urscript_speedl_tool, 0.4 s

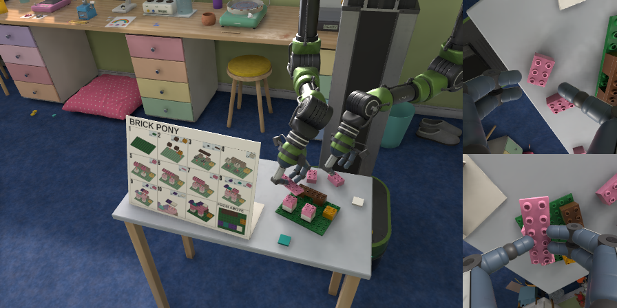R 138 752 745, 0 100 1, 82 0 57, 15, tips 0 -16 128, 12 16 130, -12 16 130. L 309 799 838, 0 100 0, -76 0 -64, 43, tips 0 30 129, 12 -29 130, -12 -29 130. Base. Camera 848, -3 65 76, 100 5 0

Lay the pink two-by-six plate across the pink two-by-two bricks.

speedl(in_tool([-0.091, -0.016, 0.041, 0.00, -0.01, -0.52]), a=5) # right
rq_move(255) # right
set_thumb([0.000, 0.000, 0.000]) # right
set_index([0.000, 0.000, 0.000]) # right
set_middle([0.000, 0.000, 0.000]) # right
speedl(in_tool([0.000, 0.000, 0.000, 0.00, 0.00, 0.00]), a=5) # left
rq_move(168) # left
set_thumb([0.000, 0.000, 0.000]) # left
set_index([0.000, 0.000, 0.000]) # left
set_middle([0.000, 0.000, 0.000]) # left
set_base([0.000, 0.000, 0.000])
